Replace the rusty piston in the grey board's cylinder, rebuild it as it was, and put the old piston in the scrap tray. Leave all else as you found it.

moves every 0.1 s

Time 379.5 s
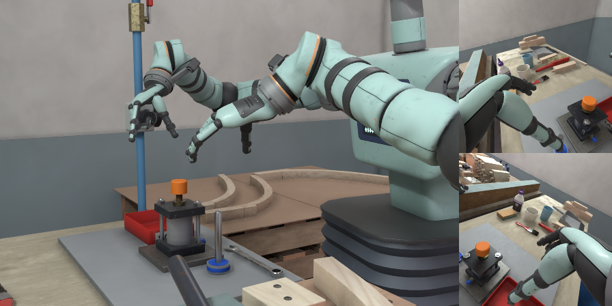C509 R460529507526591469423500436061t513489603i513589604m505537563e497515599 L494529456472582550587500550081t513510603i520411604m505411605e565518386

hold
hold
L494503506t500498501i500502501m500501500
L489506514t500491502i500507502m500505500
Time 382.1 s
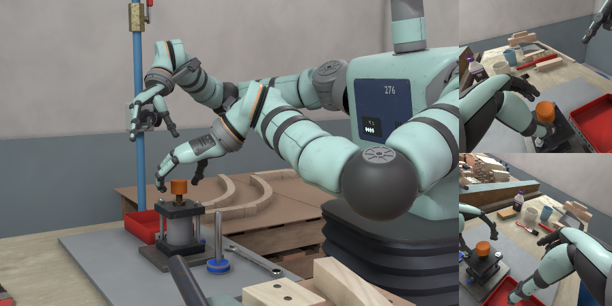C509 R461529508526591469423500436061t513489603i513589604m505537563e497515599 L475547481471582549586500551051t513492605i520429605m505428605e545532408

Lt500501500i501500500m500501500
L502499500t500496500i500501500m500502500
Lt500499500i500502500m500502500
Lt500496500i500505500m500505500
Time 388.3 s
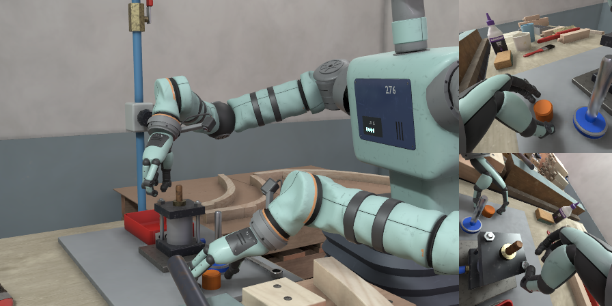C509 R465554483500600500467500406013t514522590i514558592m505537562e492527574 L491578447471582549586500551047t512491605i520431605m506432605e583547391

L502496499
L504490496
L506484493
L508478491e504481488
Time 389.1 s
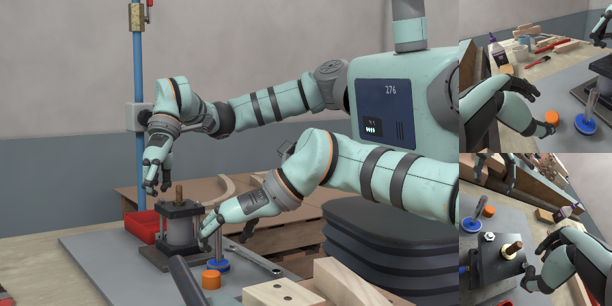C509 R466554483500600500467500406013t514522590i514558592m505537562e492527574 L497560444477582552592500540050t512492605i520429605m506429605e585531383

R501505500 L511454510500516500500t500504500i500496500m500496500
R501506500 L511454510500516500500
R501504501500499500500 L509459510501515500500t500504500i500497500m500497500
R501501501 L507467508501512500500
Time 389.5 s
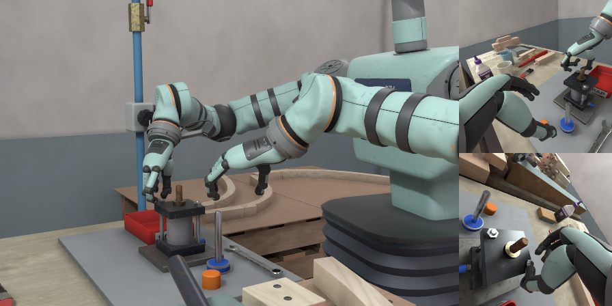C509 R466557483500600500467500405013t514522590i514558592m505537562e493529574 L501543448488582556598500520057t512495605i520426605m506426605e585516379

L505478506500508500500
L503489503
hold
hold
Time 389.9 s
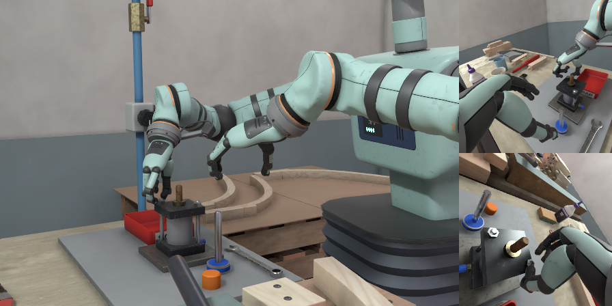C509 R466557483500600500468500405013t514522590i514558592m505537562e493529574 L503536449494582557599500511060t512497605i520425605m506424605e584512379

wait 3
R502499501
R502500501499500500500
R501501501
R501501501
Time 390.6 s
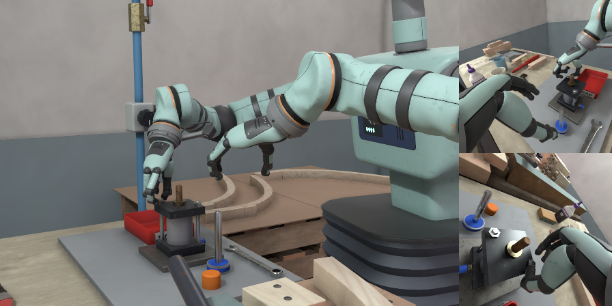C509 R466558483500600500468500405013t514522590i514558592m505537562e493529574 L503536450494582557599500511060t512497605i520425605m506424605e584512379

R501501501
hold
R501500501
R501501501
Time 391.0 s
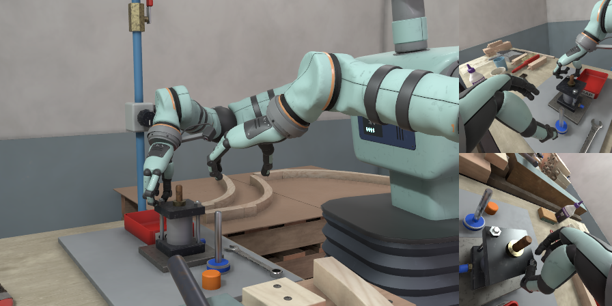C509 R466558483500600500468500405013t514522590i514558592m505537562e493530574 L503536450494582557599500511060t512497605i520425605m506424605e584512379

R501501501
R501501501
R501502501
R501499501t501499501
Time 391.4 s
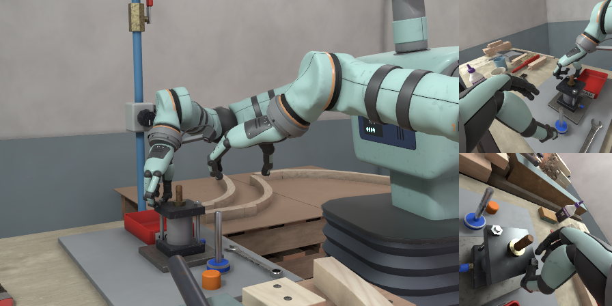C509 R466559483500600500468500405013t514522589i514558592m505537562e493530575 L503536450494582557599500511060t512497605i520425605m506424605e584512379

hold
Rt501498502
hold
R501499501
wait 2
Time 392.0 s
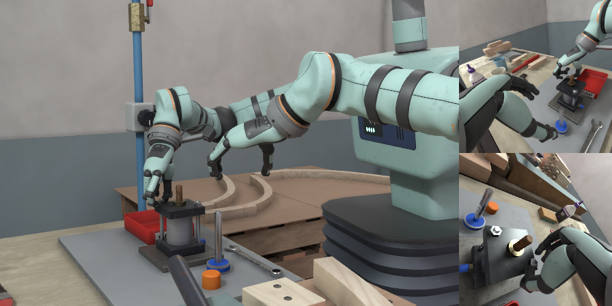C509 R466559483500600500468500405014t514521590i514558592m505537562e493530574 L503536450494582557599500511060t512497605i520425605m506424605e584512379

R501499501500503501500
R500499501500507501500
R501499501500511500500
R501499501500515500500
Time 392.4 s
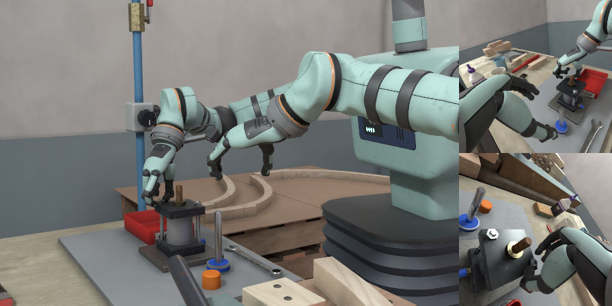C509 R466558483500600500459500409014t514521591i514558592m505537562e493530575 L503536450494582557599500511060t512497605i520425605m506424605e584512379

R501499501500517500500
R501499501500517500500
R501499501500517500500
R501499501500518500500
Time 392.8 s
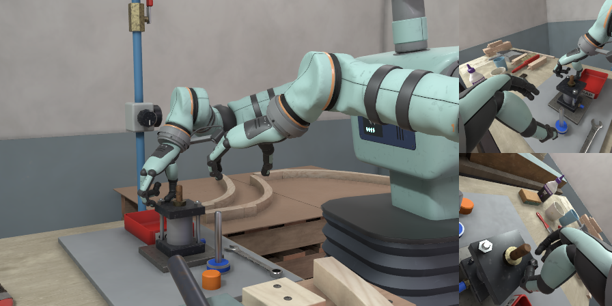C509 R466558483500600500434500425014t514521591i514558592m505537562e493529574 L503536450494582557599500511060t512497605i520425605m506424605e584512379

R501499501500518500500
R501499501500517501500
R501498501500517501500t500499500
R501498501500517500500
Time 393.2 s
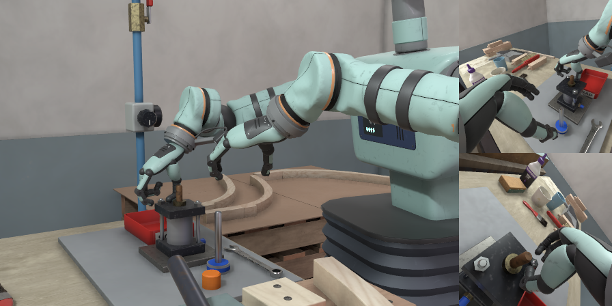C509 R466558484499600500417500445014t514520591i514558592m505537562e492528571 L503536450494582557599500511060t512497605i520425605m506424605e584512379

R501498501500518500500
R501498502500518500500t500501500
R501498502500515500500
R501498501500512500500
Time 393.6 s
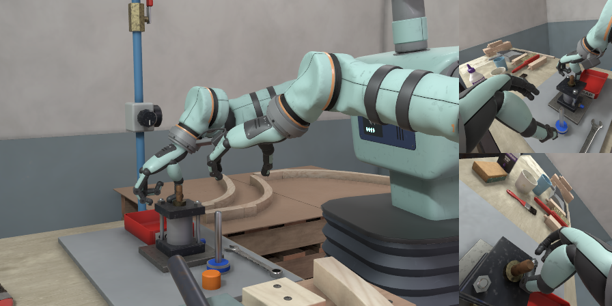C509 R466558484500600500406500467014t514521591i514558592m505537562e492527567 L503536449494582557599500511060t512497605i520425605m506424605e584512379

R501499501500507500500
R501499501500503500500
hold
Ri500499500
Rt501505500i501495500
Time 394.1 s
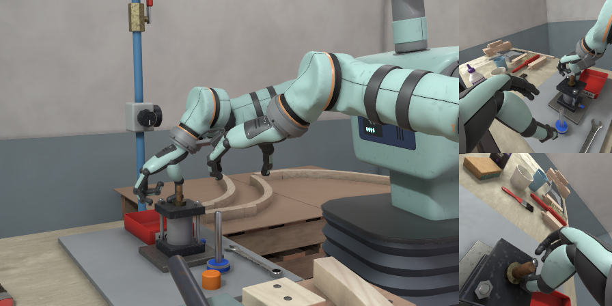C509 R466558484500600500404500471013t514521591i514557592m505537562e491527565 L503536450494582557599500511060t512497605i520425605m506424605e584512379

hold
Ri501495500
Ri500495500
Rt500497499i500495500
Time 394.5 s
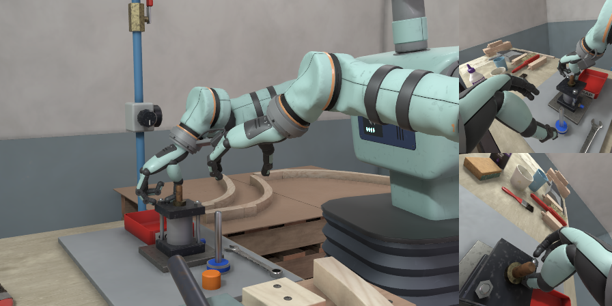C509 R466558484500600500404500471006t514525591i515551592m505537562e491527565 L503536450494582557599500511060t512497605i520425605m506424605e584512379

Ri501495500
Ri501495500
Ri501495500
Rt500501500i500498499
Rt500505499i500496497m500500498
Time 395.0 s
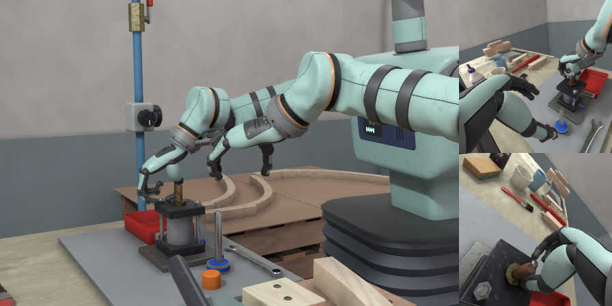C509 R465558484500600500404500471007t514522590i516547593m505537562e491526565 L502536449494582557599500511060t512497605i520425605m506424605e584512379

Rt501509497i501493494m500500497
Rt501508497i502492495
R501498501500495500500m500500497
R501498501500487500500t500504499i501493497m500500497
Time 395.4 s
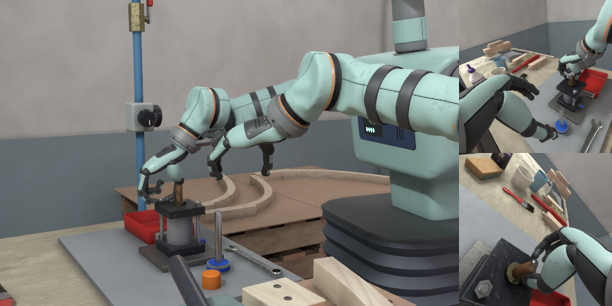C509 R466558484500600500405500470004t515525590i516547592m505537560e491527566 L503536449494582557599500511060t512497605i520425605m506424605e584512379

R501499500500478500500t500502499i499495498
R500499500500469500500m500500497
R500499501499463501500t501504498i501494497
R500499501499461500500i502493496m500500498
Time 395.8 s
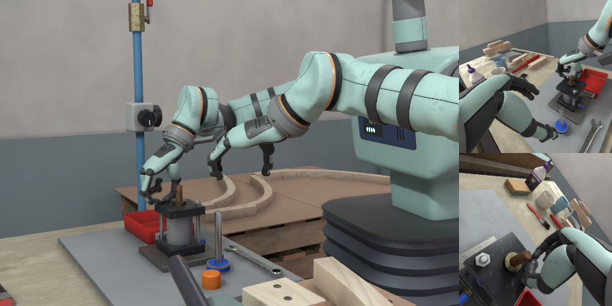C509 R466558483500600500427500431004t515525591i515547592m506537556e492528572 L503536449494582557599500511060t512497605i520425605m506424605e584512379

R500499501500460500500t500506497i502492495m500500498
R500499500500459500500t499507497i501491495
R500499500499458500500t499508496i501490494m500501498e501505494
R499499500499459500500
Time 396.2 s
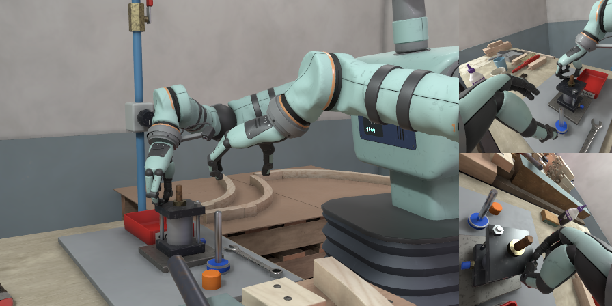C509 R466558483500600500481500402004t517525591i515547592m506537554e493529574 L503536450494582557599500511060t512497605i520425605m506424605e584512379

R499499500499459500500
R499499500500459500500
R499499500500460500500
R500499499500461500500
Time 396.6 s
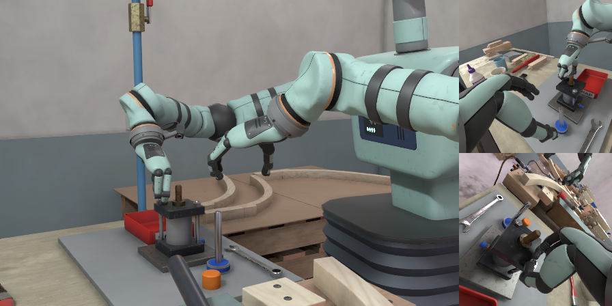C509 R466558483500600500541500409005t518525591i515547592m506538553e492527564 L503536450494582557599500511060t512497605i520425605m506424605e584512379

R500499499500467500500t496508496
R500499499500475500500t497508496
R500499500500484500500t498504498i501495497
Rt500499500i499500500
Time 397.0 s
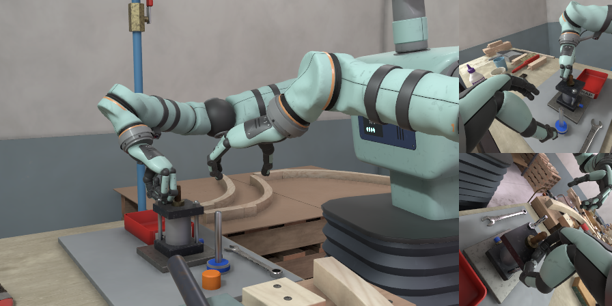C509 R466558483500600499572500431005t518525591i516547592m506538553e491523554 L503536450494582557599500511060t512497605i520425605m506424605e584512379

Ri500501500
R501499500t500498500i500502500
Rt500497500i500503500
Rt499496500i499504500
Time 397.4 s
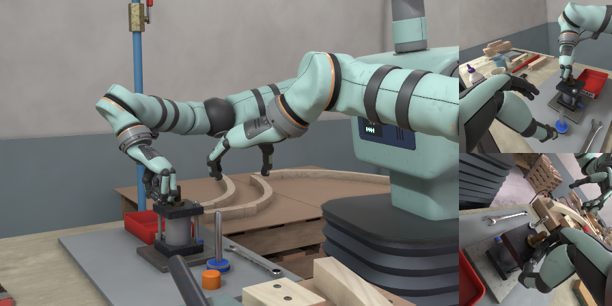C509 R466558483500600500573500431007t519523591i515548592m506538553e491523554 L502536449494582557599500511060t512497605i520425605m506424605e584512379

Rt497495500i499508500m500499504
Rt496497500i499506499m500498506
Rt497501500m500499507
Rt498504500m500500505
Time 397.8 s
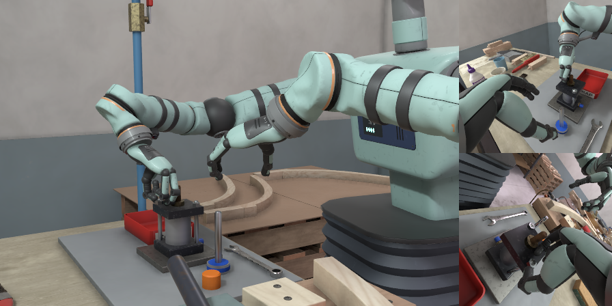C509 R466558483500600500573500431014t515519591i514555592m506536558e491523554 L503536449494582557599500511060t512497605i520425605m506424605e584512379

Rm500501504
hold
hold
R501498501500514500500t500502499
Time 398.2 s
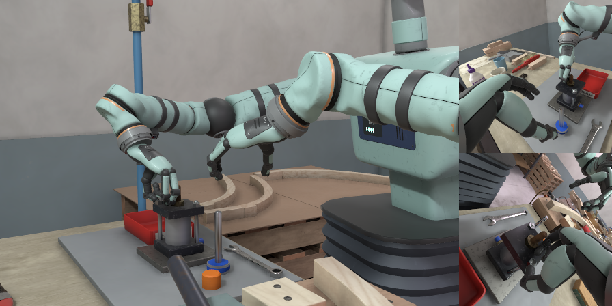C509 R466558483500600500571500429012t514522591i514556591m506537562e491523554 L503536449494582557599500511060t512497605i520425605m506424605e584512379

R500497501500528500500
R500496502500536500500
R500496502500541500500t500502500
R500498502499542500500t500501500
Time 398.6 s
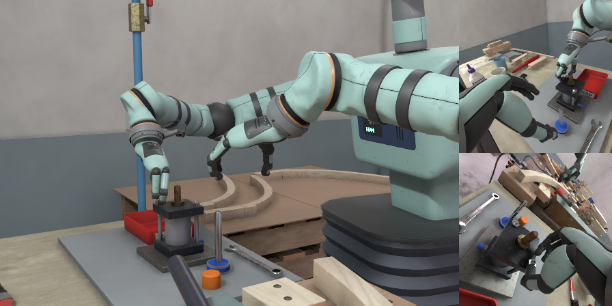C509 R466557483500600501521501402010t514524590i514556591m506537562e491527567 L503536450494582557599500511060t512497605i520425605m506424605e584512379

R500499502499542500500t500500501e503505523
R500499502500542500500t500499500
R500499501500542500500t500502500i500497500
R500501501500539500500t500504500i500495500
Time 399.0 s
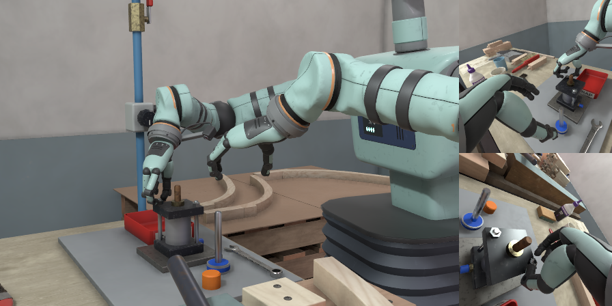C509 R466558483500600501460500409009t514524590i515555591m506537562e492526575 L503536450494582557599500511060t512497605i520425605m506424605e584512379

R501500501499532500500
R501499501499519500500t500503500i500495500
Rt500497500i501495500
Rt500497500i501495500
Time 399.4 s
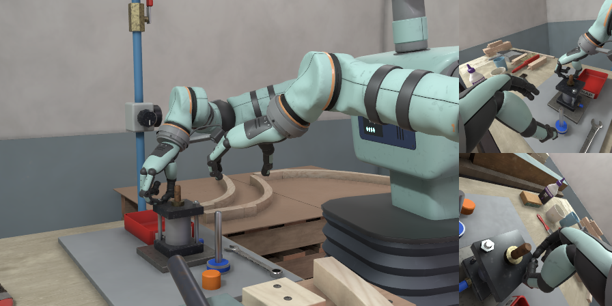C509 R465558483500600500439499421005t514525591i515549592m506537562e492526575 L503536450494582557599500511060t512497605i520425605m506424605e584512379

R500499501501498500500t500499500i500499500
R501499501500486500500t500504499i500497498m500500499
R502499501500473500500t501507497i501495496m500500497e502506502
R501499501500464500500t501505498i501496498
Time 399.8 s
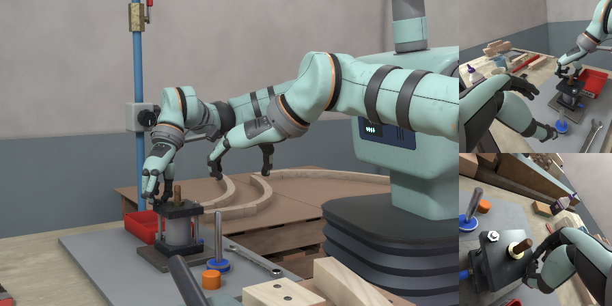C509 R466558483500600501463500407004t515526590i515548591m506537560e492527575 L503536449494582557599500511060t512497605i520425605m506424605e584512379

R500498501500458500500i501495497m500500497
R501498500499457500500t500505498i501494497m500500497
R501498500499457500500t499506497i501493496
R501499500499456500500t499508496m500500497
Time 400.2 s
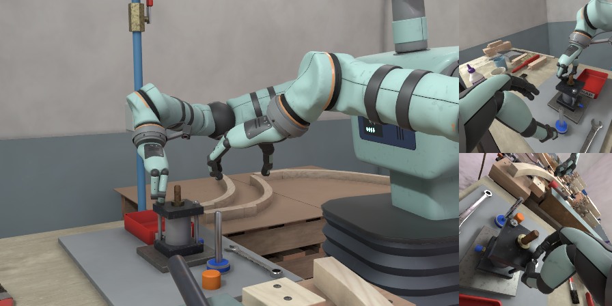C509 R466558483500600500527500404004t516526590i515548591m506537557e492527570 L503536450494582557599500511060t512497605i520425605m506424605e584512379

R501499500500456500500i501493496
R501499499500461500500m500500498
R501499499500467500500t499506497i501494497
R501499499500480500500t500502499i501498499m500500501
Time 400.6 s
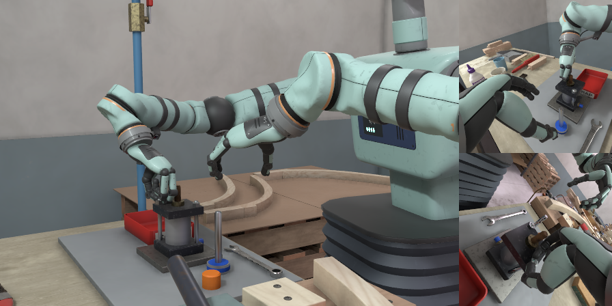C509 R466558483500600499573499432004t516526590i515548591m506537555e491523555 L503536450494582557599500511060t512497605i520425605m506424605e584512379

Rt500499500i500501500
Rt500498500i500502500
Rt499498500i499503500
R502498501t499497500i499503500
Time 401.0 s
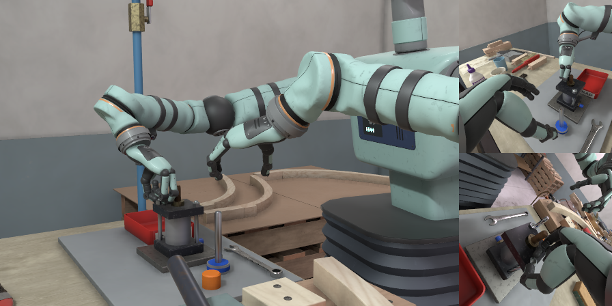C509 R466558483500600499574499433008t516523590i515550591m506537556e491522553 L502536449494582557599500511060t512497605i520425605m506424605e584512379

Rt499496500i499504500
hold
Rt500499500i500504500m500500501
Rt500502500m500500503
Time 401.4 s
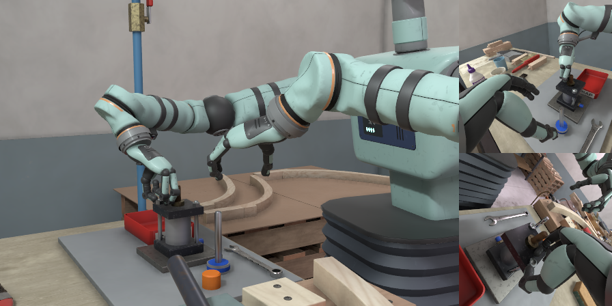C509 R466558483500600499574499433013t515520590i515554591m506537557e491522553 L503536449494582557599500511060t512497605i520425605m506424605e584512379

Rm500500504
Rt499502500m500500504
Rm500500503
hold
hold
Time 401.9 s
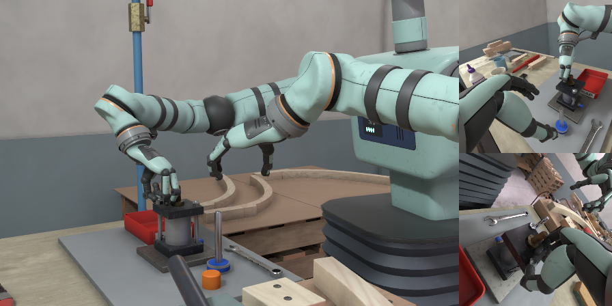C509 R466558483500600499574499433011t514522591i515555591m506537561e491522553 L503536449494582557599500511060t512497605i520425605m506424605e584512379

R501498501500508500500
R500497501501519500500
R500496502501529500500
R500496502500537500500
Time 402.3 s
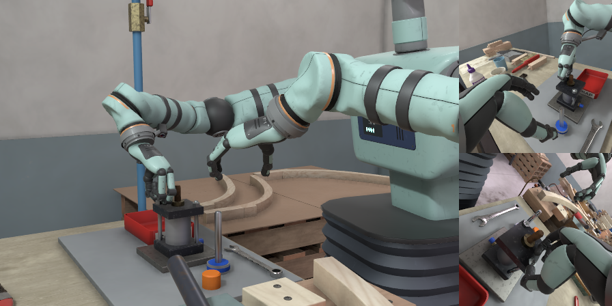C509 R466558483500600501554501416011t514522591i515555591m506537562e491524560 L503536449494582557599500511060t512497605i520425605m506424605e584512379

R500497502499543500500e502510532
R500497502500545500500m500500501
R501498502500546500500
R501498502500546500500
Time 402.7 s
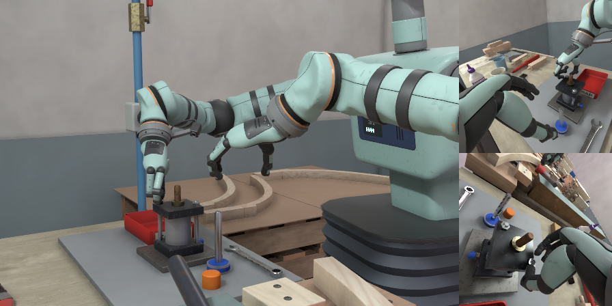C509 R466557483500600501490501401011t514523590i515555591m506537562e491525574 L503536450494582557599500511060t512497605i520425605m506424605e584512379

R500499502500545500500i499500501e500497507
R500500501499546500500
R501501501499545500500
R501500501500541500500t500503500i500497500
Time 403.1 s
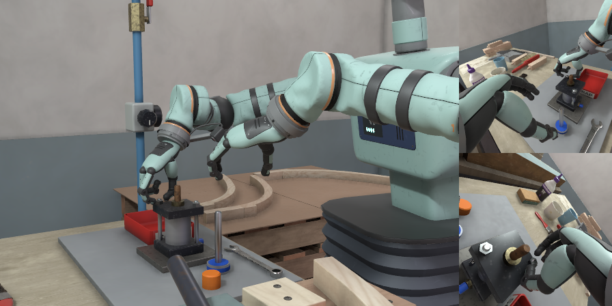C509 R466557484500600500435500424011t514523590i514556592m506537562e491523574 L503536450494582557599500511060t512497605i520425605m506424605e584512379

R501500501500533500500t501505500i501494500
R501499501500524501500
R501499501500513500500t500503500i501495500
Rt500502500i500500499
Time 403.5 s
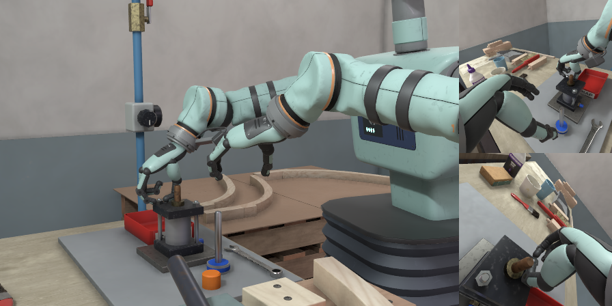C509 R465558484500600500409500460004t515527591i515551592m506537562e490521568 L503536449494582557599500511060t512497605i520425605m506424605e584512379

hold
R501499502500499500500t500499499i501496498m500500499
R500499501500493501500t500502498i501493497m500500497
R500498501500485500500t500505497i501490496
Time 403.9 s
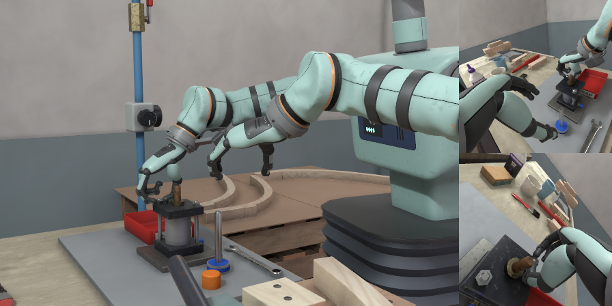C509 R465558484500600500410500456004t515527590i516550591m506537561e490522569 L503536449494582557599500511060t512497605i520425605m506424605e584512379

R501498501500475500500t500507497m500500497
R501498501500467500500m500500497
R501499501500463500500t501509496i502490496
R501499501499461500500m500500497
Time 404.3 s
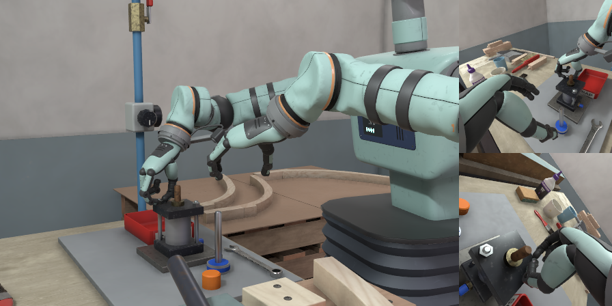C509 R466558483500600501439501421004t515527590i515549592m506537558e491523575 L503536450494582557599500511060t512497605i520425605m506424605e584512379

R501499501499461500500
R501499500499461500500m500500497
R500499500499461500500e501507487
R501499500500460500500
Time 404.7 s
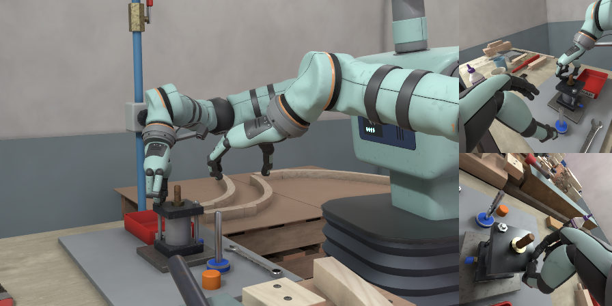C509 R466558483500600500493500400004t515526591i516548592m506537555e491525574 L503536450494582557599500511060t512497605i520425605m506424605e584512379

R501500500500460500500t501510495m500501498
R501500500499461500500
R501499500499462500500
R501499499500465500500
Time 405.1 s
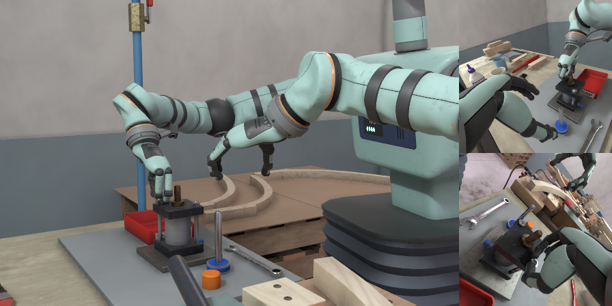C509 R466558483500600500550500413004t516526590i516548592m506538553e491524563 L503536450494582557599500511060t512497605i520425605m506424605e584512379

R501500499500472500500
R501500499500479500500t499507497i500494497
R501499499500488500500t499503499i500498499
Rt499500500i500501500
